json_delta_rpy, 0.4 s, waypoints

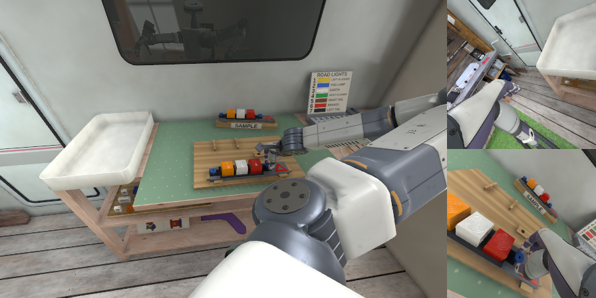R 203 -613 55, 1 -1 -100, 63 -78 1, 9, tips 13 30 124, 17 64 125, 7 45 70, -10 41 62, -21 41 56. L 625 2 258, 0 0 -100, -100 0 0, 96, tips 15 12 123, 21 -106 124, 4 -106 125, -13 -107 122, -28 -104 102. Base. Head -59 39. Camera 94 -74 552, 40 -67 -63, -86 -52 0

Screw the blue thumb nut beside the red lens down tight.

{"right": {"position": {"x": 0.3, "y": 1.0, "z": 0.1}, "rotation": {"roll": 0.0, "pitch": 0.1, "yaw": 0.8}, "grip": 0.16, "thumb": {"thumb_x": 2.7, "thumb_y": -4.6, "thumb_z": -0.4}, "index": {"index_x": -2.4, "index_y": 3.8, "index_z": 0.0}, "middle": {"middle_x": 0.0, "middle_y": 0.0, "middle_z": -0.8}, "ring": {"ring_x": -0.1, "ring_y": 0.0, "ring_z": -0.4}, "little": {"little_x": 0.1, "little_y": 0.1, "little_z": -0.4}}, "left": {"position": {"x": 0.1, "y": 0.2, "z": 0.0}}, "base": {"forward": 0.0, "left": 0.1, "turn_left": 0.0}}
